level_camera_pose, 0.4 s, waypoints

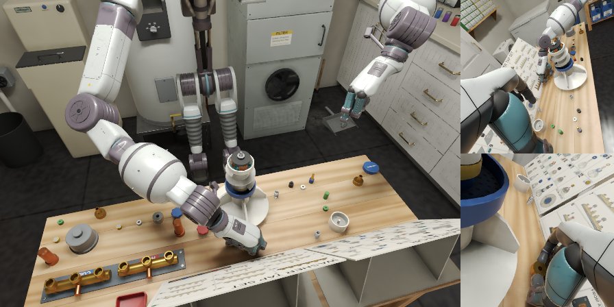R 31 830 390, 1 100 0, 96 -1 -29, 11, tips 24 35 133, 26 79 135, 9 55 80. L 360 505 651, 0 100 0, 71 0 71, 56, tips 21 -6 153, 21 -110 155, 9 -54 92. Camera 835, -1 72 70, 100 2 0
R508707347501600500596499471011t500500500i500500500m500500500 L590626413500600500571500571056t500500500i500500500m500500500

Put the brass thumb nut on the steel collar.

R508695348502600501596499473000t500505498i501493497m500501499
